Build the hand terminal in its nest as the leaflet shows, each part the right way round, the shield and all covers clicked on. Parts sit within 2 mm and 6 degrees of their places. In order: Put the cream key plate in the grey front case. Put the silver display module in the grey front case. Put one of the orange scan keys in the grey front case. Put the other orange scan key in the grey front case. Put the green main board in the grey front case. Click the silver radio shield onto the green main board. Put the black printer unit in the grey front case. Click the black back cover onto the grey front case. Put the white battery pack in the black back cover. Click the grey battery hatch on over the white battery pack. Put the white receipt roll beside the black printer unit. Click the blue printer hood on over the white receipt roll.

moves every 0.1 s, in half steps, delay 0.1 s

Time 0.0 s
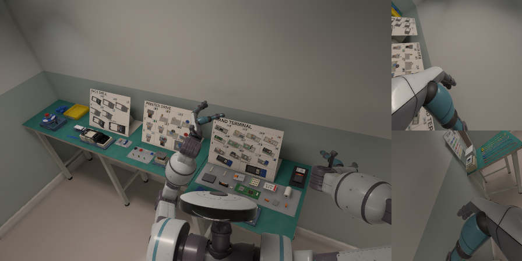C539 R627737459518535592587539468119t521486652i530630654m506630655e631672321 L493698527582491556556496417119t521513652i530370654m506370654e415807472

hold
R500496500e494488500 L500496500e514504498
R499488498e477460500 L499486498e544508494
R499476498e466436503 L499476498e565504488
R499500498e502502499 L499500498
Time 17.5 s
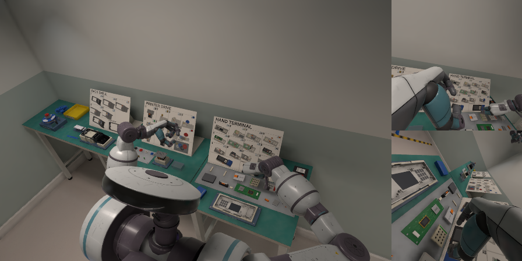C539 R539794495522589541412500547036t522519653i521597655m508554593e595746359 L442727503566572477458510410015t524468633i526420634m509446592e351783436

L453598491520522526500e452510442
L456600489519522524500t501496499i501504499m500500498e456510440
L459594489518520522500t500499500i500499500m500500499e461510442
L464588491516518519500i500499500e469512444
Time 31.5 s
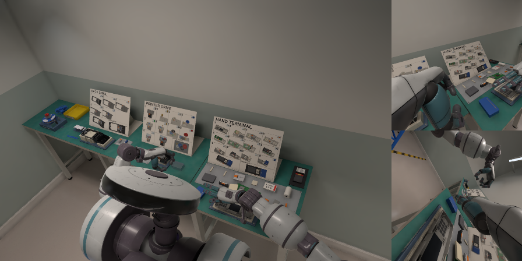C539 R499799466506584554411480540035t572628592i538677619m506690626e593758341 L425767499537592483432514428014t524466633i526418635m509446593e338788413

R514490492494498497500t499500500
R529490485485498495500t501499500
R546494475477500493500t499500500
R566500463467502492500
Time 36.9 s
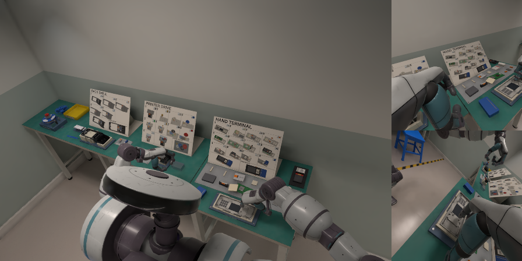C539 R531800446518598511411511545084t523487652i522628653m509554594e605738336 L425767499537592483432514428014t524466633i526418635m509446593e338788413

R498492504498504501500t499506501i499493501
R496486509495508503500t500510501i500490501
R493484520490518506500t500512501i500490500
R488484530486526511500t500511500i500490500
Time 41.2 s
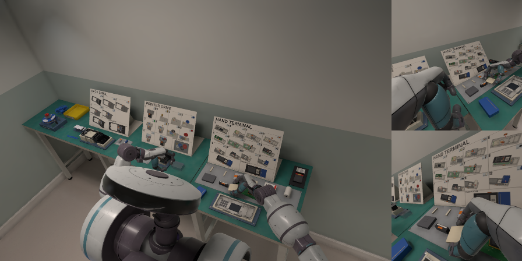C539 R510808488428566521530503595030t522523653i522593655m508554593e582772344 L425767499537592483432514428014t524466633i526418635m509446593e339788413

Rt500504500
Rt500499500i500499500
Rt500503499i500497499m500500499
Rt501506499i501493499m500499496
hold
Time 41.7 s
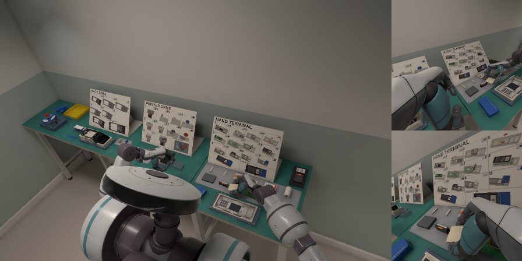C539 R510808488428566521530503595027t521524653i522590654m508554592e582772344 L425767499537592483432514428014t524466633i526418635m509446593e339788413

Rt500507499m500500496
Rm500500496
Ri500494499m500500496
Rm500500496
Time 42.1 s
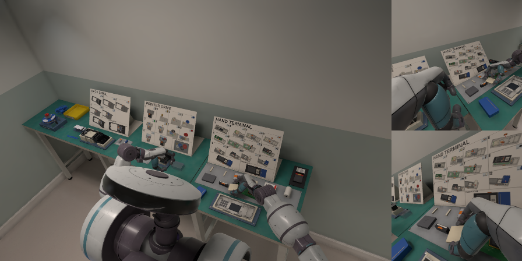C539 R510808488428566521530503595026t521525653i522589655m508554588e582772344 L425767499537592483432514428014t524466633i526418635m509446593e339788413

hold
R500498500t501507499m500500496
R500492500
R500480500m500500496
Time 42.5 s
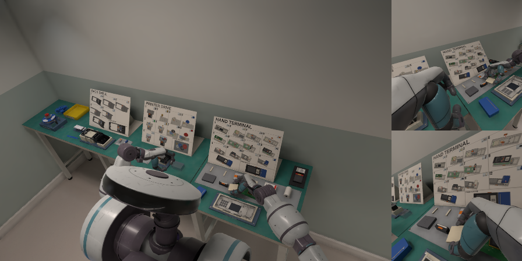C539 R510808488428566521530503595026t521525653i522589654m509554582e582772344 L425767499537592483432514428014t524466633i526418635m509446593e339788413

R502464496500498496500e516480504
R507450489498496489500i501493499m500501498
R524448470493490476500
R538456450489484462500
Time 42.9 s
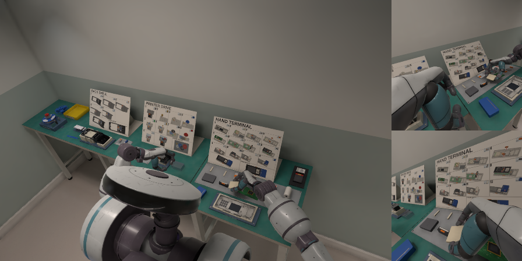C539 R511800486431570518528503596026t522525653i522589654m509555579e585769344 L425767499537592483432514428014t524466633i526418635m509446593e338788413

R545466439489482453500
R545478434488480449500
R544484432490480448500
R544490432492480447500
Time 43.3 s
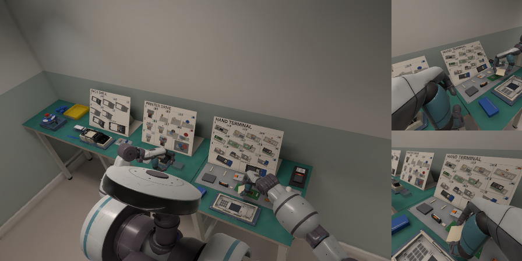C539 R522794473459591506516501599026t522525653i522589654m509555579e595756342 L425767499537592483432514428014t524466633i526418635m509446593e339788413

R545494431495478447500e532446479
R544498430496478446500
R546502429498480445500
R543508428499482447500
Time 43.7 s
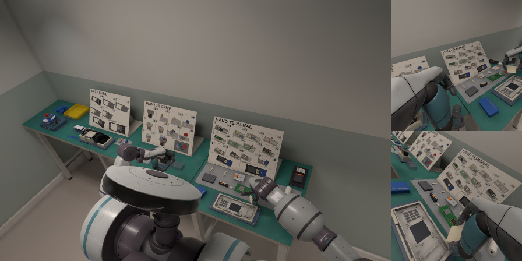C539 R535794455502600501500499600026t522525653i522589655m509555579e602743335 L425767499537592483432514428014t524466633i526418635m509446593e339788413

R543512428501482446500
R543518428502482448500
R541524432504482451500e509484448
R536530439505484458500e505488449
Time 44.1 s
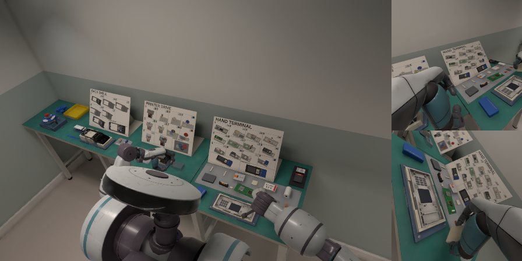C539 R545796442534594505488499599026t522525653i522589655m509555579e604740326 L425767499537591483432514428014t524466633i526418635m509446593e339788413

R527534456504490467500e501498458
R519534470503494477500
R510532482500496488500
R503522494500498496500
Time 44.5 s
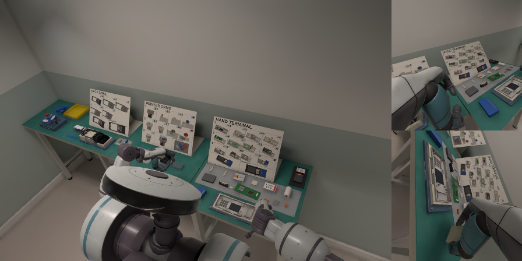C539 R551802434553584512480499598026t522525653i522589655m509555579e605739317 L425767499537592483432514428014t524466633i526418635m509446593e339788413

R500510500
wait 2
R500500500
hold
R500506500
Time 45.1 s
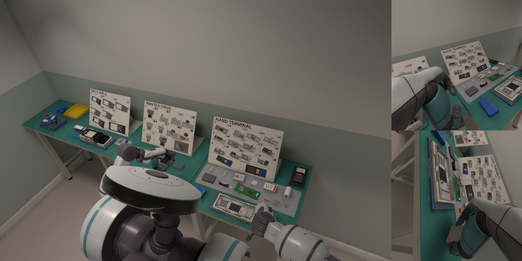C539 R551804433554583512480499598026t522525653i522589655m509555579e604740316 L425767499537592483432514428014t524466633i526418635m509446593e339788413

R500510500
R500508500
R500504500
R500504500
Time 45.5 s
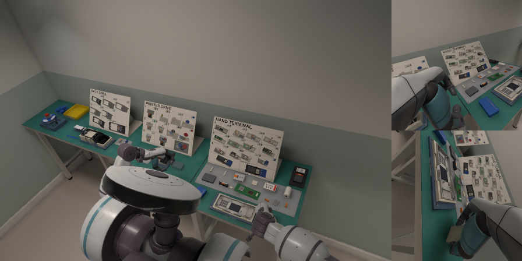C539 R552806433554583512480499598026t522525653i522589655m509555579e604741316 L425767499537592483432514428014t524466633i526418635m509446593e339788413

R499504498
R499504498
R500502500
hold
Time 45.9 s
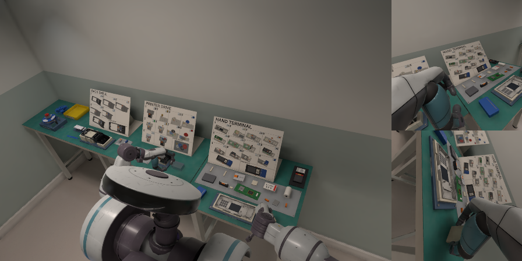C539 R551807433554583512480499598026t522525653i522589654m509555579e604741316 L425767499537592483432514428014t524466633i526418635m509446593e339788413

hold
Rt500503500i500497500
Rt500501500i500499500
Rt500499500i500501500
hold
Rt500499500i500501500
Rt500499500i500501500
Rt500495500i499505500m500500501
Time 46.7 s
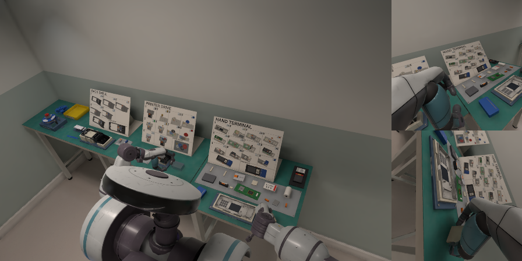C539 R552807433554583512480499598029t521523653i522591655m509555579e604741316 L425767499537592483432514428014t524466633i526418635m509446593e339788413

Rt500493500i499508500m500499507
Ri500507500m500498509
Rm500499509
Rm500501507
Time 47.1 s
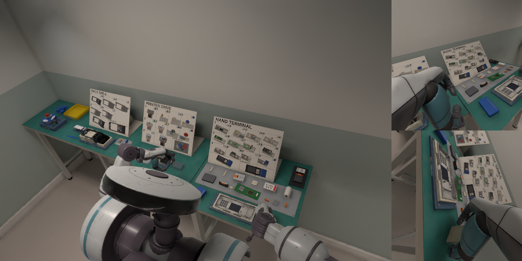C539 R552807433554583512480499598038t521517653i521599655m509553586e604741316 L425767499537592483432514428014t524466633i526418635m509446593e339788413

hold
Rm500501503
hold
hold
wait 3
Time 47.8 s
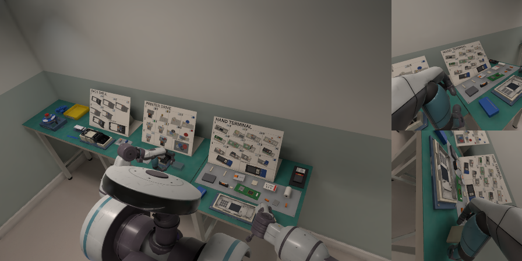C539 R552807433554583512480499598040t521516653i522599655m509554593e604741316 L425767499537592483432514428014t524466633i526418635m509446593e339788413

R500500500501500502500
R501498502500500507500
R503496501496500516500
R507494500494500525500
R510494501493500535500
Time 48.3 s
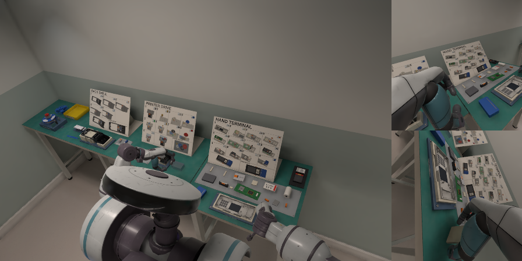C539 R552806433547588510480499598040t521516653i522599655m509554593e605738314 L425767499537592483432514428014t524466633i526418635m509446593e339788413

R511492503491500545500
R513492502491500552500
R514490504490500554500
R514492504490500554500
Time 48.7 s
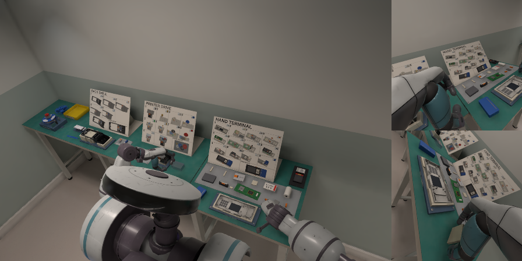C539 R552806433521598505480499598040t521516653i522599655m509554593e607731309 L425767499537592483432514428014t524466633i526418635m509446593e339788413

R514496504490500554500
R515500503489500553500
R514502504491500552500
R514504504491502552500e496516498
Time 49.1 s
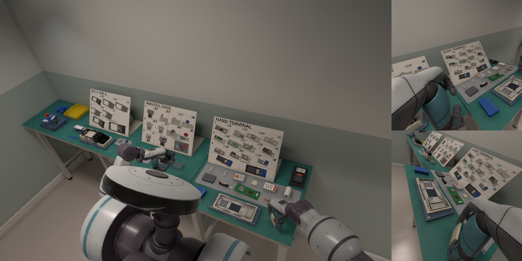C539 R553805434482598497480500598040t521516653i522599655m509554593e608725306 L425767499537592483432514428014t524466633i526418635m509446593e339788413

R514506504489502553500e492532502
R511508503489500553500
R512508505491500552500
R509514504491500552500
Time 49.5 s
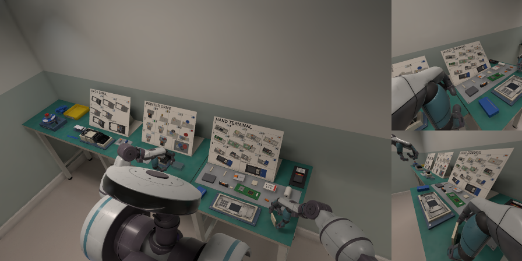C539 R554805434443581489481499598040t521516653i522599655m509554593e606732307 L425767499537592484432514428014t524466633i526418635m509446593e338788413

R506514503492500549500
R505512501491500545500
R504512500494500536500
R502510499495498526500
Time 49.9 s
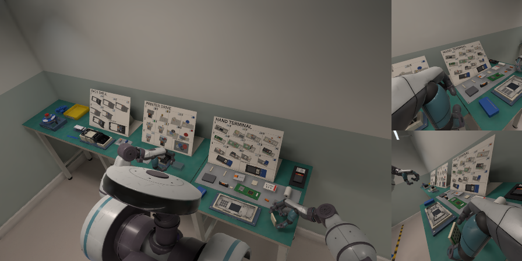C539 R555806435419556485481499598040t521516653i522599655m509554593e603743311 L425767499537592483432514428014t524466633i526418635m509446593e338788413

R500508500495498519500
R500504500497500511500
hold
R500500500498500501500
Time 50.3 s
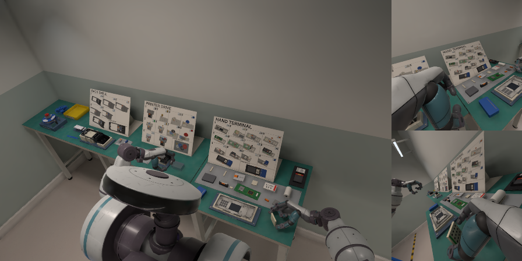C539 R555807435413546484481499598040t521516653i522599655m509554593e601746313 L425767499537592483432514428014t524466633i526418635m509446593e338788413

hold
hold
hold
R497500499500498500500
hold
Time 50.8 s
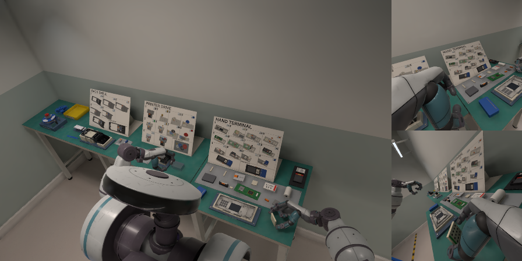C539 R555807435413546483481499598040t521516653i522599655m509554593e601746313 L425767499537592483432514428014t524466633i526418635m509446593e338788413

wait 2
Rt500504500i500497500
Rt500505500i500495500
Rt500505500i500495500
Rt500504500i500495500
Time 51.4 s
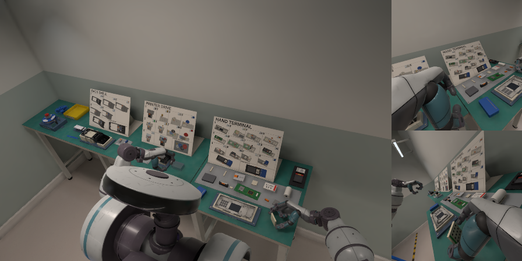C539 R555807434413546482480499598035t521520653i522596655m509554593e601746313 L425767499537592483432514428014t524466633i526418635m509446593e338788413

Rt500504500i500495500
Ri500495500
Rt500504500i500495500
Rt500504500i500495500
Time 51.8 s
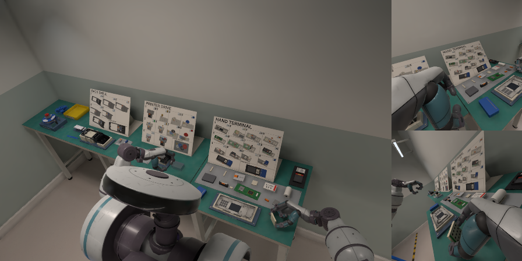C539 R555807434413546482480499598029t521523653i522591655m509554593e601746313 L425767499537592483432514428014t524466633i526418635m509446593e338788413

Rt500501500i500498500
Rt501504499i501495499m500500498
Rt501506499i501493498m500499496
hold
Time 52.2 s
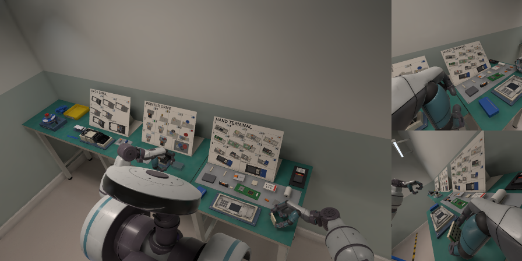C539 R555807434413546482480499598027t521524653i522589655m509554591e601746313 L425767499537592483432514428014t524466633i526418635m509446593e338788413

Rt501508499i501493499m500500496
Rm500500496
Rm500500496
Rm500500496
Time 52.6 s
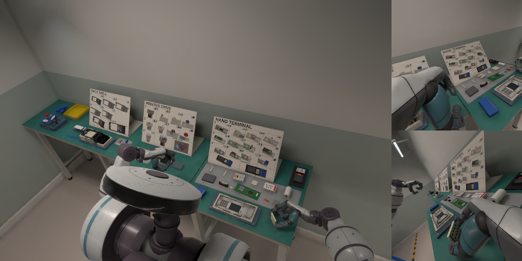C539 R555807434413546482480499598026t521525653i522589655m509554586e601746313 L425767499537592483432514428014t524466633i526418635m509446593e338788413

hold
R500496500m500500496
R500488500
R499476505501504495500m500501497
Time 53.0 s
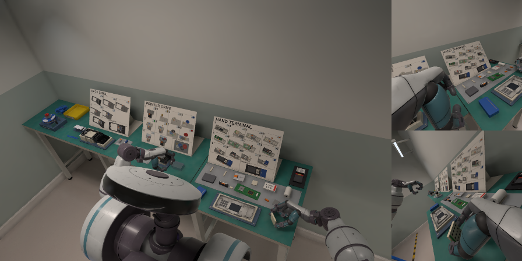C539 R555806434413546482480499598026t521525653i522589655m509554581e602746313 L425767499537592483432514428014t524466633i526418635m509446593e338788413

R497466515502508487500e513466487
R491464528503514477500e518454487
R484472544505522465500
R483480550503526459500
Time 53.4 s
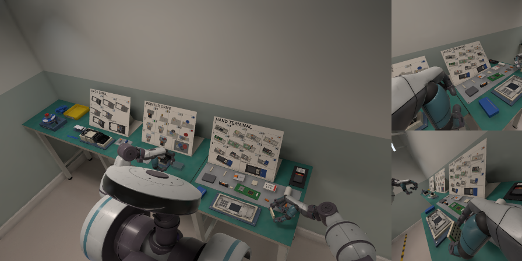C539 R553800441420560492490500600027t521525653i522589655m509555580e605737311 L425767499537592483432514428014t524466633i526418635m509446593e338788413

R485484549501524462500
R486488543501522467500
R487492540501522469500e515456526
R487492538499520470500e515458533
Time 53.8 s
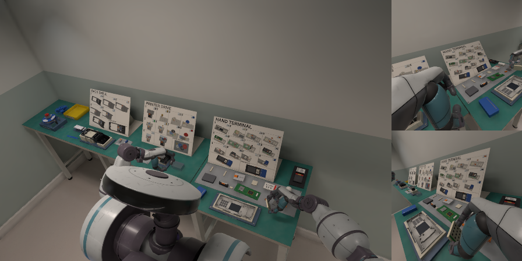C539 R551798450436576503505501600027t521525653i522589655m509555580e608730313 L425767499537592483432514428014t524466633i526418635m509446593e338788413

R486492536497518472500e510474536
R486496536497518472500
R485496541495520468500
R481498551492524463500
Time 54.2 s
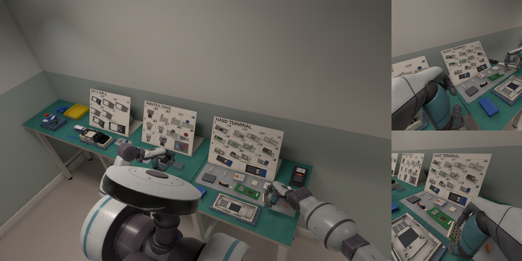C539 R549798458454588508519501598027t521525653i522589655m509555580e610725321 L425767499537592483432514428014t524466633i526418635m509446593e338788413

R480498561487528459500
R480500568484530454500
R477502572481530453500e465526649
R475504573477532453500e451516666
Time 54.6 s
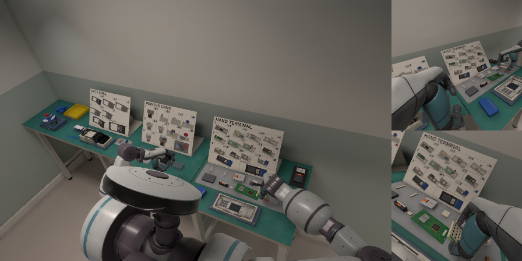C539 R546798471483598506539501592027t521525653i522589655m509555580e606732340 L425767499536592483432514428014t524466633i526418635m509446593e338788413

R475504573475532454500e436510675
R474510571474532455500e421504677
R476514570470530457500e412488670
R480516565470526462500e407484653
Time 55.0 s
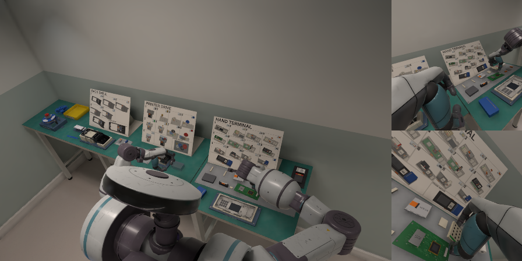C539 R542800486514598488560501580027t522525653i522589655m509555580e593734375 L425767499536592483432514428014t524466633i526418635m509446593e338788413

R483518554475522469500e409492621
R487524540479518475500
R490524527484512484500
R494524510
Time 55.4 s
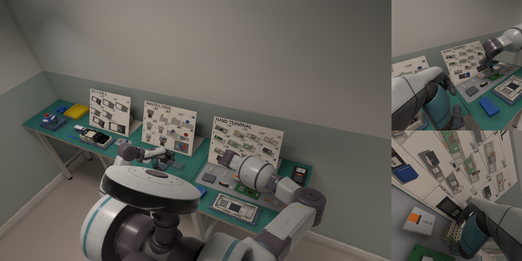C539 R540803496530590469571501570027t522525653i522589655m509555580e575733401 L425767499536592483432514428014t524466633i526418635m509446593e338788413

R498516501498502497500
hold
hold
hold
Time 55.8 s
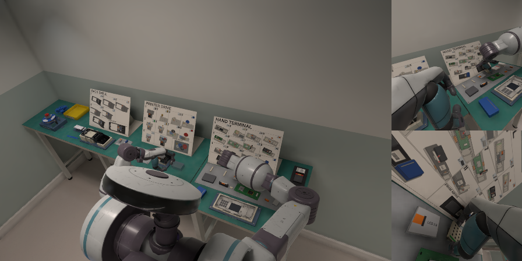C539 R540806497531589466573500569027t522525653i522589655m509555580e571734405 L425767499537592483432514428014t524466633i526418635m509446593e339788413

R500502500
hold
hold
hold
hold
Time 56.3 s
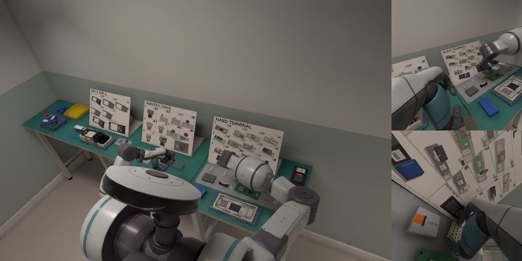C539 R540806497531589466573500569027t522525653i522589655m509555580e571734405 L425767499537592483432514428014t524466633i526418635m509446593e339788413

R501504497
R501508497498498501500
R499508498
R500506500
R500506500
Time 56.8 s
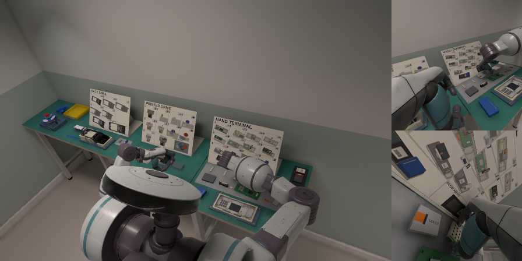C539 R540808496531589466572501569027t522525653i522589655m509555580e571735404 L425767499537592483432514428014t524466633i526418635m509446593e339788413

R500506500
hold
hold
Rt500504500i500496500
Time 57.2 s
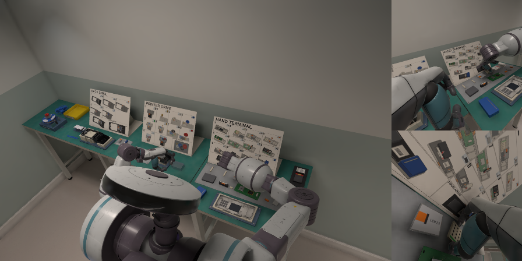C539 R540808496532589466572501569027t521524653i522589655m509555580e570735404 L425767499537592483432514428014t524466633i526418635m509446593e339788413

Rt500499500i500499500
R500502500i500501500
hold
Rt501500500i500502500
Rt500499500i500502500
Rt500498500i500504500
Rt500497500
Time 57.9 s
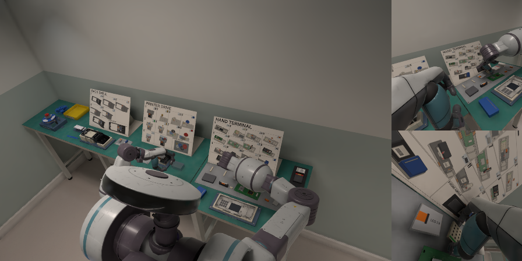C539 R539808496532589466572501569030t522522653i522590655m509555580e570735404 L425767499537592483432514428014t524466633i526418635m509446593e339788413

Rt500498500i500504500
Rt500499500
Rt500501500
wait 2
Lt500501501i499498503
Ri500500501 Lt500507509i497489512
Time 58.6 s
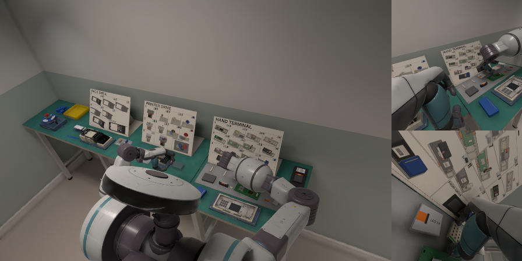C539 R539809496531589466572501569033t521521653i522594654m509555580e570735404 L425767499537592483432514428014t524466634i526417636m509446593e339788413

Ri500500501 Lt501524519i496472519
Lt500537518i497461514
Rt500501500i500500499 Lt498535509i499468505
Lt497523500i500485499
